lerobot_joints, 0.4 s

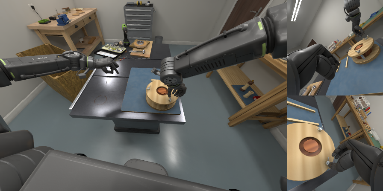R joints 131 10 -133 113 95 -69 133, 466 -70 135, -8 6 -99, 72 -69 -10, 19, tips 13 23 104, 18 55 105, 3 55 105, -11 56 102, -24 57 92. L joints 121 69 -136 98 2 39 83, 527 238 185, 24 -52 -82, -35 74 -57, 0, tips 17 -37 67, 15 -40 105, 5 -37 62, -8 -34 56, -19 -33 50. Torso joints 721. Base. Camera 128 17 516, 62 11 -78, 18 -98 0
{"right_j1.pos": 131.1, "right_j2.pos": 10.2, "right_j3.pos": -132.6, "right_j4.pos": 113.3, "right_j5.pos": 95.0, "right_j6.pos": -68.8, "right_j7.pos": 133.3, "right_grip.pos": 24, "right_thumb_x.pos": 12.7, "right_thumb_y.pos": 23.2, "right_thumb_z.pos": 104.1, "right_index_x.pos": 17.6, "right_index_y.pos": 55.0, "right_index_z.pos": 105.4, "right_middle_x.pos": 3.4, "right_middle_y.pos": 55.4, "right_middle_z.pos": 105.0, "right_ring_x.pos": -10.8, "right_ring_y.pos": 56.2, "right_ring_z.pos": 101.8, "right_little_x.pos": -23.6, "right_little_y.pos": 57.3, "right_little_z.pos": 92.0, "left_j1.pos": 121.3, "left_j2.pos": 68.6, "left_j3.pos": -136.3, "left_j4.pos": 97.9, "left_j5.pos": 1.9, "left_j6.pos": 39.3, "left_j7.pos": 83.4, "left_grip.pos": 0, "left_thumb_x.pos": 17.5, "left_thumb_y.pos": -37.1, "left_thumb_z.pos": 67.3, "left_index_x.pos": 14.8, "left_index_y.pos": -39.9, "left_index_z.pos": 104.6, "left_middle_x.pos": 5.2, "left_middle_y.pos": -36.5, "left_middle_z.pos": 62.4, "left_ring_x.pos": -8.2, "left_ring_y.pos": -34.1, "left_ring_z.pos": 55.8, "left_little_x.pos": -18.6, "left_little_y.pos": -32.6, "left_little_z.pos": 50.0, "t1.pos": 721.3, "forward.pos": 0.0, "left.pos": 0.0, "turn_left.pos": 0.0}

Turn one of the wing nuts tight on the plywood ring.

{"right_j1.pos": 126.0, "right_j2.pos": 30.5, "right_j3.pos": -128.7, "right_j4.pos": 124.2, "right_j5.pos": 71.4, "right_j6.pos": -50.6, "right_j7.pos": 85.1, "right_grip.pos": 28, "right_thumb_x.pos": 12.8, "right_thumb_y.pos": 22.5, "right_thumb_z.pos": 104.0, "right_index_x.pos": 17.6, "right_index_y.pos": 56.9, "right_index_z.pos": 105.4, "right_middle_x.pos": 3.4, "right_middle_y.pos": 57.2, "right_middle_z.pos": 105.0, "right_ring_x.pos": -10.7, "right_ring_y.pos": 56.8, "right_ring_z.pos": 101.7, "right_little_x.pos": -23.6, "right_little_y.pos": 58.2, "right_little_z.pos": 92.0, "left_j1.pos": 121.1, "left_j2.pos": 68.6, "left_j3.pos": -136.2, "left_j4.pos": 97.9, "left_j5.pos": 2.0, "left_j6.pos": 39.4, "left_j7.pos": 83.2, "left_grip.pos": 0, "left_thumb_x.pos": 17.5, "left_thumb_y.pos": -37.2, "left_thumb_z.pos": 67.2, "left_index_x.pos": 14.8, "left_index_y.pos": -39.7, "left_index_z.pos": 104.8, "left_middle_x.pos": 4.7, "left_middle_y.pos": -36.4, "left_middle_z.pos": 62.0, "left_ring_x.pos": -8.2, "left_ring_y.pos": -34.0, "left_ring_z.pos": 56.1, "left_little_x.pos": -18.5, "left_little_y.pos": -32.6, "left_little_z.pos": 50.3, "t1.pos": 722.3, "forward.pos": 0.0, "left.pos": 0.0, "turn_left.pos": 0.0}
